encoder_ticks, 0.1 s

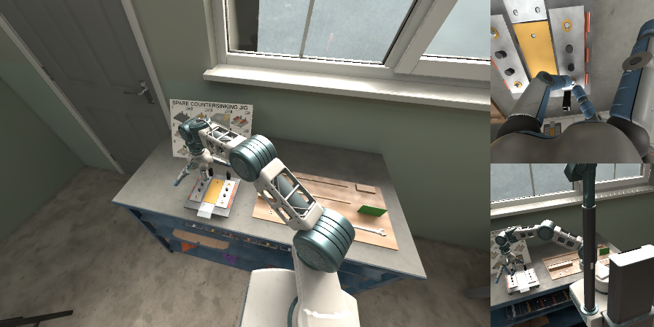R joints -11 -49 56 53 -1 72 22, 475 488 68, 0 0 -100, 77 64 0, 8, tips 0 -13 157, 124 0 138, 0 14 158, -124 0 138. Torso joints 577. Base. Camera 17 182 728, 65 16 -74, 24 -97 0
1918,1487,2683,2646,2039,2863,2293,8,0,-13,157,124,0,138,0,14,158,-124,0,138,577,0,0,2048

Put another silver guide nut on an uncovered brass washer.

1944,1461,2641,2676,2039,2875,2285,8,0,-13,157,124,0,138,0,14,158,-124,0,138,577,0,0,2048
